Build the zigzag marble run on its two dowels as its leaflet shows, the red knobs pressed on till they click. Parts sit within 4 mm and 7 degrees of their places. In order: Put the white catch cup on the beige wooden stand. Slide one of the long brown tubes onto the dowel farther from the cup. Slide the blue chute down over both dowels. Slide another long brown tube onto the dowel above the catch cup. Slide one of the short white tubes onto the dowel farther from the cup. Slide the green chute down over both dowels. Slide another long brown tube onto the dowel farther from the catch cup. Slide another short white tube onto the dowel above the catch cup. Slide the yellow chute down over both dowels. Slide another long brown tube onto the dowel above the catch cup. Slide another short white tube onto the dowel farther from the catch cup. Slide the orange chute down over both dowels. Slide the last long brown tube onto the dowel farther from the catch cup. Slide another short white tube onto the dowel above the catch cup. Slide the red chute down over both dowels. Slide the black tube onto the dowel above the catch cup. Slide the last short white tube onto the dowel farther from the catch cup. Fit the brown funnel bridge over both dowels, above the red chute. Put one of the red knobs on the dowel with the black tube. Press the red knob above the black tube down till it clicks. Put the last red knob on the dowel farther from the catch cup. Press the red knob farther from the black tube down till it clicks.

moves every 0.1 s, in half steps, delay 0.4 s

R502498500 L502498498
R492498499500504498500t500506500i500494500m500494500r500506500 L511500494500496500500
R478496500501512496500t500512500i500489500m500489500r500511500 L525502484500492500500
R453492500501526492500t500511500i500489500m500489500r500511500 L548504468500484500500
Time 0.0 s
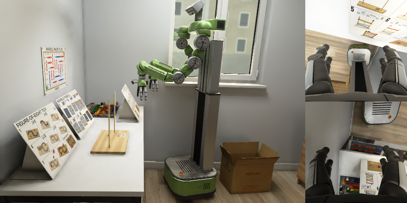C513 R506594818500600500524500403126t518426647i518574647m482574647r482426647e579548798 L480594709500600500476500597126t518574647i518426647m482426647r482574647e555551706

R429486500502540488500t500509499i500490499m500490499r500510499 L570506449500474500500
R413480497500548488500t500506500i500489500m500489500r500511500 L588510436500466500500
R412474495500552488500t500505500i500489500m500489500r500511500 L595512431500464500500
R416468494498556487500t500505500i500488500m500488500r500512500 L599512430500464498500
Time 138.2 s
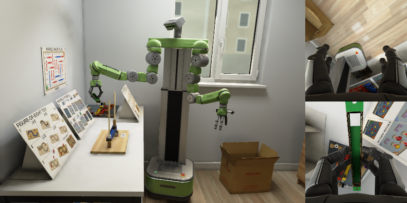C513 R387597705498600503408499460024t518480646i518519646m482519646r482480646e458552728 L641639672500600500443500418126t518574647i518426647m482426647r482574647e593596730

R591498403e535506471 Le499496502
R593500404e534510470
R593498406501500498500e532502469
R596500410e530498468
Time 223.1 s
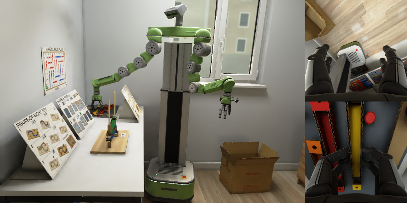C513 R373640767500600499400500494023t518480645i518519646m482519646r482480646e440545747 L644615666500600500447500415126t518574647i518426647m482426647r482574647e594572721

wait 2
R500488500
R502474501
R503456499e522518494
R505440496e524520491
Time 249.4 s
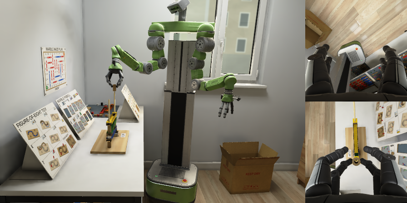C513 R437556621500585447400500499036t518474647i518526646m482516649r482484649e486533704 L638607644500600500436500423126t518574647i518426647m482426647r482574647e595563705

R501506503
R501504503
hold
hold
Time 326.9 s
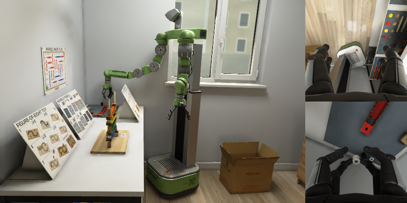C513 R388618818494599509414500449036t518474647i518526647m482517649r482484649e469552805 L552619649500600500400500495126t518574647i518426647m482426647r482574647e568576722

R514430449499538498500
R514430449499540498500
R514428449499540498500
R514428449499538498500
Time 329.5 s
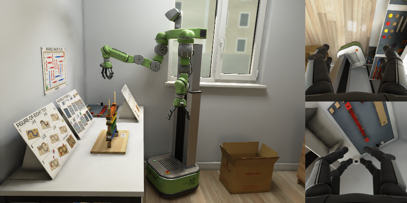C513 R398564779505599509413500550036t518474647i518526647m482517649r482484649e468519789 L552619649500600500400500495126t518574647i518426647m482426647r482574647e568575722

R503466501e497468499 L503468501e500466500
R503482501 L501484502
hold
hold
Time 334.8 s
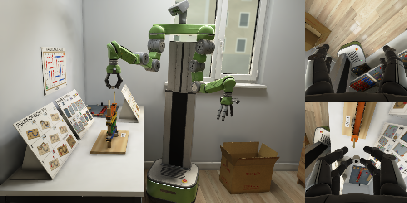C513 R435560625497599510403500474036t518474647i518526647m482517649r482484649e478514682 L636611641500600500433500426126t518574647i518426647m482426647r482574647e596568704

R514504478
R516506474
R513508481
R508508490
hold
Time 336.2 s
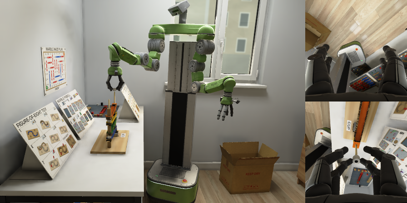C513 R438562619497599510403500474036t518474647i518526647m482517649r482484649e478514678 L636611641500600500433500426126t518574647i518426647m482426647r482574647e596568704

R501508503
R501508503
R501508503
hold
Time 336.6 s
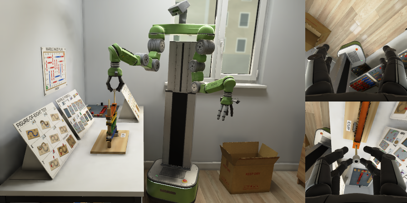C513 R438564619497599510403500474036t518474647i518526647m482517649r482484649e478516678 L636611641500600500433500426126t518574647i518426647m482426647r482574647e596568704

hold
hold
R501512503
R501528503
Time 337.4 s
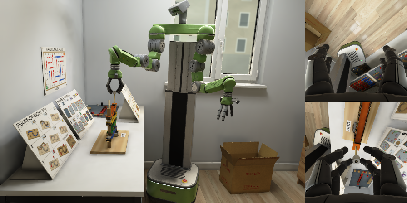C513 R438568619497599510403500474036t518474647i518526647m482517649r482484649e479518678 L636611641500600500433500426126t518574647i518426647m482426647r482574647e596568704

R501532503e500520500
R503516503e501510498
Re499504497
R501500503
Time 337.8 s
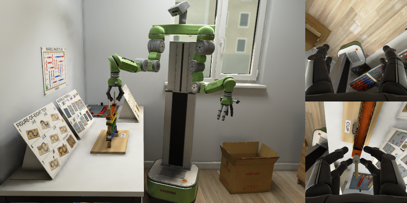C513 R438581619498599510403500474036t518474647i518526647m482517649r482484649e479526679 L636611641500600500433500426126t518574647i518426647m482426647r482574647e596569704

hold
hold
hold
Rt500497500i500504500m500512500r500489500
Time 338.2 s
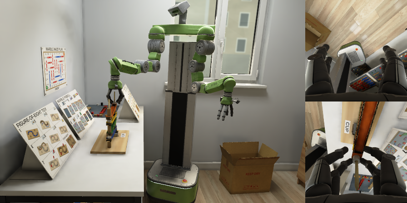C513 R438584619497599510403500474036t518474647i518526647m482517649r482484649e479528679 L636611641500600500433500426126t518574647i518426647m482426647r482574647e596568704

Rm500511500r500490499
Ri500503500m500511500
Rm500509499r500490499
Rm500504498r500494499
Rm500501498r500497499
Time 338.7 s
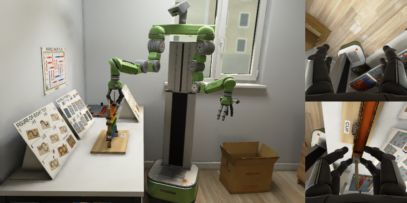C513 R438585619497599510403500474037t518473647i518527647m482518649r482483649e479529679 L636611641500600500433500426126t518574647i518426647m482426647r482574647e596568704

hold
hold
hold
R501488503
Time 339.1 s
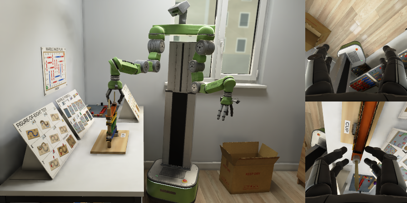C513 R438585619497599510403500474043t518471647i518529647m482530648r482471648e479529679 L636611641500600500433500426126t518574647i518426647m482426647r482574647e596568704

R501476503
R501460503
R502448501
R502438501
R501438504502502501500
R498442518504506499500
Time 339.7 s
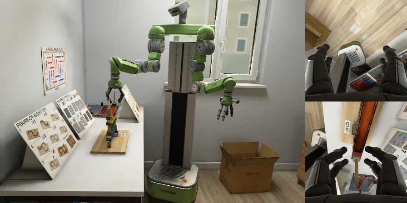C513 R438582619497599510403500474043t518471647i518529647m482529647r482471647e479527679 L636611641500600500433500426126t518574647i518426647m482426647r482574647e596568704

R493452536504512499500
R483476566506518500500e499488533
R475502593508524501500e500506547
R468530606508524501500e499522555
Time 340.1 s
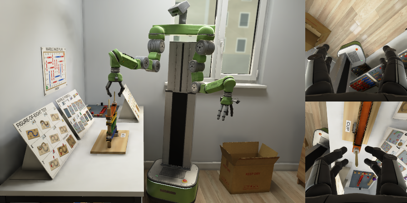C513 R438571619497599510403500475043t518471647i518529647m482529647r482471647e479520679 L636611641500600500433500426126t518574647i518426647m482426647r482574647e596568704

R463552608509522499500e499538555 Le501498498
R461566607509518499500
R460570605506514500500
R461570603506510500500
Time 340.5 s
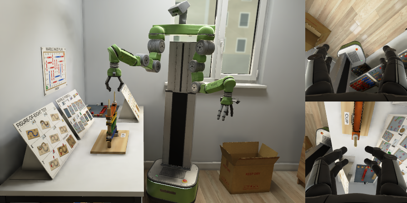C513 R435565632498599514401500487043t518471647i518529647m482529647r482471647e479517686 L636611641500600500433500426126t518574647i518426647m482426647r482574647e596568704

R463568603504508501500
R463566603502506501500
R462564605
R461560607499502502500e506552543 Le500498500
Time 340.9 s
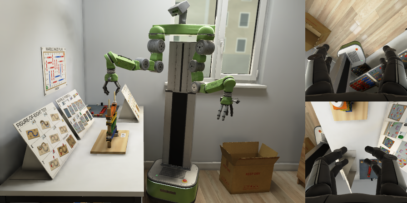C513 R427578654500598519400500500043t518471647i518529647m482529647r482471647e479526697 L636611641500600500433500426126t518574647i518426647m482426647r482574647e596568704

R462558610499502502500
R462554612497502501500
R462550612497500501500
R463546614495500502500
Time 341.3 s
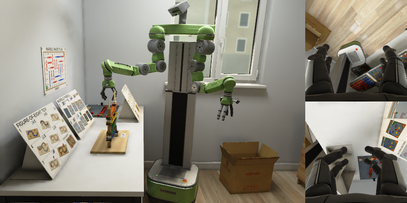C513 R418592676502598520400501505043t518471647i518529647m482529647r482471647e480536707 L636611641500600500433500426126t518574647i518426647m482426647r482574647e596568704

R462542616495498502500
R462538618495496502500
R462536618493496502500
R461532620492496504500
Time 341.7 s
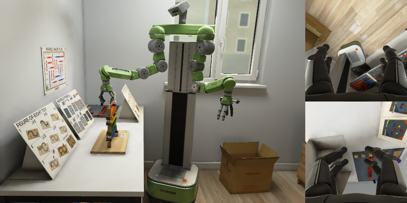C513 R410604699502598518400501506043t518471647i518529647m482529647r482471647e480545716 L636611641500600500433500426126t518574647i518426647m482426647r482574647e596568704

R460528622490496503500
R462524622490494503500
R462520622490494503500
R465516619491494501500
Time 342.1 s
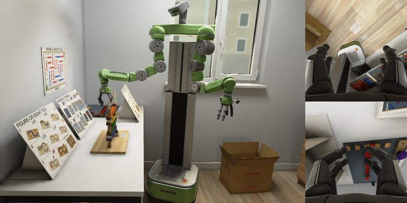C513 R402613723502599513400501504043t518471647i518529647m482529647r482471647e477549723 L636611641500600500433500426126t518574647i518426647m482426647r482574647e596568704

R466510611491494501500
R475506582493494502500
R486502550495496502500
R494500523
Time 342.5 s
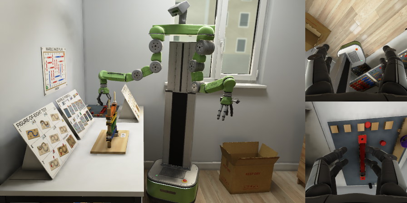C513 R394619749501600506400501501043t518471647i518529647m482529647r482471647e469550733 L636611641500600500433500426126t518574647i518426647m482426647r482574647e596568704

R497496509
hold
hold
hold
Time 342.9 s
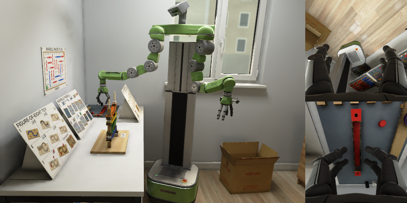C513 R388621767501600500400501497043t518471647i518529647m482529647r482471647e460546742 L635610641500600500433500426126t518574647i518426647m482426647r482574647e596568704

hold
hold
hold
R503498497
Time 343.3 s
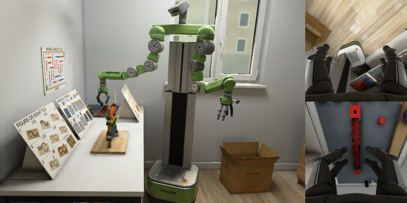C513 R388621768500600500400500497043t518471647i518529647m482529647r482471647e460546743 L636611641500600500433500426126t518574647i518426647m482426647r482574647e596568704

hold
hold
hold
R502508501
R502520501
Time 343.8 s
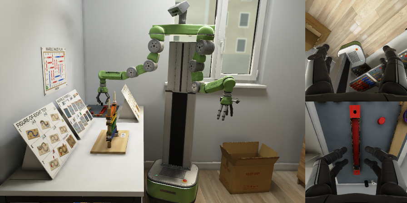C513 R388621768500600500400500497043t518471647i518529647m482529647r482471647e460546743 L635611641500600500433500426126t518574647i518426647m482426647r482574647e596568704

R503536499
R502548501
R503556499499500502500
R502554501
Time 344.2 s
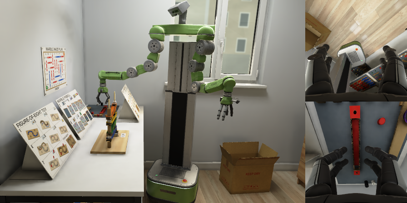C513 R388622767500600500400500497043t518471647i518529647m482529647r482471647e460546743 L635611641500600500433500426126t518574647i518426647m482426647r482574647e596568704

R502546501
R502534501
R503520499
R503512499
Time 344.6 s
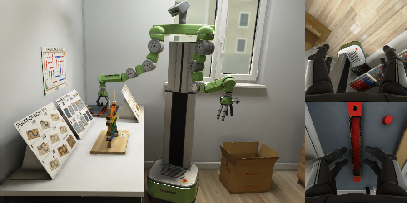C513 R388632767501600499400501497043t518471647i518529647m482529647r482471647e458548744 L635611641500600500433500426126t518574647i518426647m482426647r482574647e596568704

hold
hold
hold
hold
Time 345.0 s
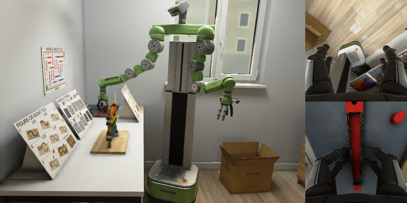C513 R388640767500600499400500497043t518471647i518529647m482529647r482471647e456548745 L635611641500600500433500426126t518574647i518426647m482426647r482574647e596568704

Rt500505500i500495500m500494500r500506500
hold
Rt500505500i500495500m500494500r500506500
Rt500505500i500495500m500494500r500506500
Rt500505500i500495500
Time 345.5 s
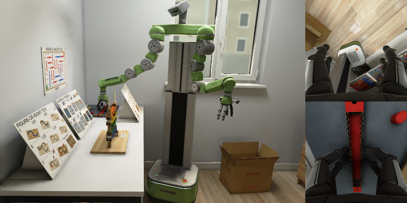C513 R388640767500600499400500497043t518471647i518529647m482529647r482471647e455548745 L636611641500600500433500426126t518574647i518426647m482426647r482574647e596568704

Rt500503499i500496499m500495498r500505498
Rt500511496i500483494m500481493r500518493
Rt500519491i500472487m500470486r500529486
Rt500519492r500529487
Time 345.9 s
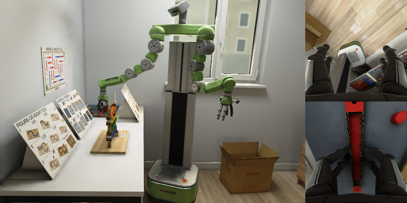C513 R388640767500600499400500497031t518477647i518524647m482523647r482477647e456548745 L635611641500600500433500426126t518574647i518426647m482426647r482574647e596568704

Ri500474489r500528488
Ri500474489
hold
hold
R502488501
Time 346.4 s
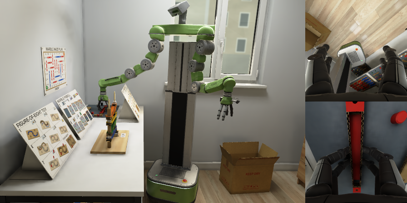C513 R388640767500600499400500497024t518481645i518520645m482520646r482480646e456548745 L635611641500600500433500426126t518574647i518426647m482426647r482574647e596568704

R503474499
R505456493
R508444484
R512438460
R517438434e536508464
R522440410e541510457
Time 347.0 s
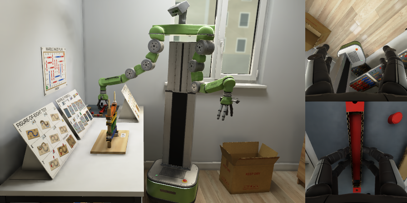C513 R388637767500600499400500497024t518481645i518520645m482520646r482480646e457548744 L635611641500600500433500426126t518574647i518426647m482426647r482574647e596568704

R524442394e539506457
R526442388 Le501504498
R526442388496498499500
R527442389
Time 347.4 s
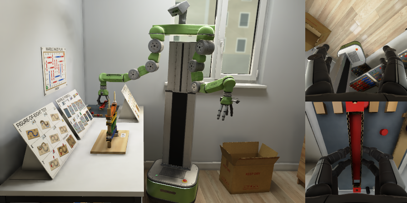C513 R390624757499600500400499497023t518481645i518520645m482520646r482480646e464550739 L636611641500600500433500426126t518574647i518426647m482426647r482574647e596568704

R527440389
R527442389
R527442391497500497500
R527442389
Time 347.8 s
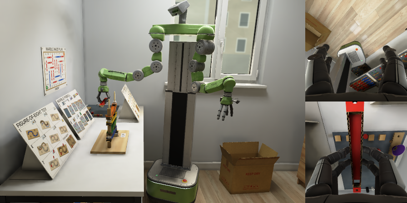C513 R395612734499600499400499496023t518481645i518520645m482520646r482480646e472551730 L636611641500600500433500426126t518574647i518426647m482426647r482574647e596568704

R527442389
R529444389
R529444389496500499500
R530444387
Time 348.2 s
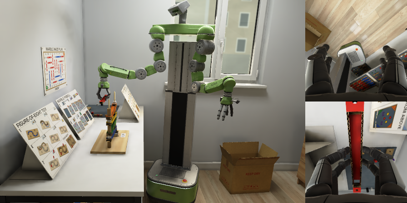C513 R401600711499600499400499496023t518481645i518520645m482520646r482480646e477546723 L636611641500600500433500426126t518574647i518426647m482426647r482574647e596568704

R530444387
R530444387
R532446388
R531448390496500499500
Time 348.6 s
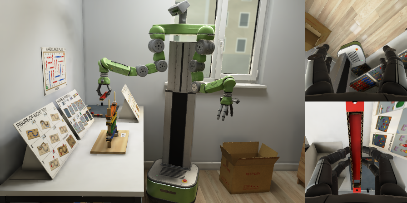C513 R406588688499600498400499496023t518481645i518520645m482520646r482480646e478540717 L636611641500600500433500426126t518574647i518426647m482426647r482574647e596568704

R534450389
R534452389e486464444
R534454389e488468440
R534456387
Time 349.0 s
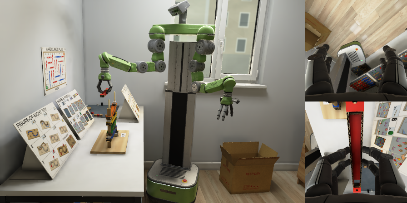C513 R413577664500600498400500496023t518481645i518520645m482520646r482480646e476532708 L636611641500600500433500426126t518574647i518426647m482426647r482574647e596568704

R537460386496500501500
R539466386
R541470387
R541474385
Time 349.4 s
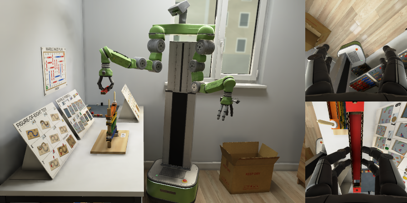C513 R419567640500600497400500496023t518481645i518520645m482520646r482480646e474524696 L636611641500600500433500426126t518574647i518426647m482426647r482574647e596568704

R541478385496502501500e497476420 Le500498500
R542486390e501480422
R539492399e504472429
R530496424e504474446 Le501500498
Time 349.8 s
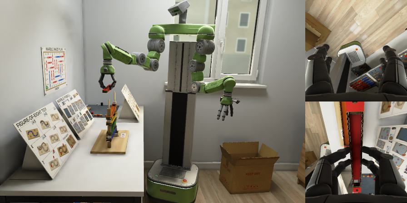C513 R428561615500600496400500496023t518481645i518520645m482520646r482480646e472514681 L636611641500600500433500426126t518574647i518426647m482426647r482574647e596568704

R519496454e503490467
R509498480e502506484 Le501500498
R504500495e500510494
R500498500e499506497 Le501498498
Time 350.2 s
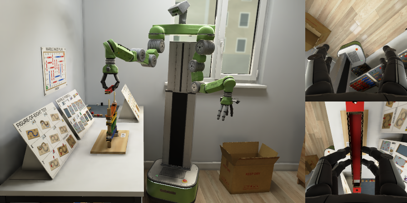C513 R436558592501600495400500497023t518481645i518520645m482520646r482480646e472507664 L636611641500600500433500426126t518574647i518426647m482426647r482574647e596568704

hold
hold
hold
hold
